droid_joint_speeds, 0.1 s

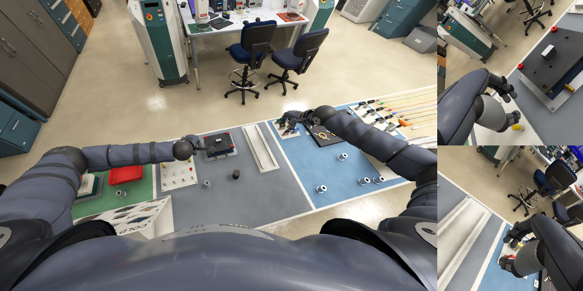R joints 46 61 -64 91 56 -42 21, 576 -337 152, 0 0 -100, 97 24 0, 25, tips 15 27 125, 24 67 126, 6 66 125, -10 40 66, -22 39 60. L joints 52 38 -92 110 13 -72 86, 480 114 99, 3 3 -100, -100 1 -3, 21, tips 15 -29 124, 24 -65 125, 6 -65 126, -10 -41 64, -22 -39 58. Torso joints 889. Base. Head 0 59. Camera 118 0 735, 52 0 -85, -1 -100 0

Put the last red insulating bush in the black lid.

[0.01, 0.01, 0.00, 0.02, 0.00, -0.02, 0.01, 0.74, 0.000, 0.000, 0.000, 0.000, 0.000, 0.000, 0.000, 0.000, 0.000, 0.000, 0.000, 0.000, 0.000, 0.000, 0.000, -0.16, 0.37, -0.11, 0.46, -0.20, 0.02, 0.21, 0.78, 0.000, 0.000, 0.000, 0.000, 0.000, 0.000, 0.000, 0.000, 0.000, 0.000, 0.002, 0.016, 0.008, 0.001, 0.015, -0.008, 0.000, 0.000, 0.00, 0.00, 0.00]
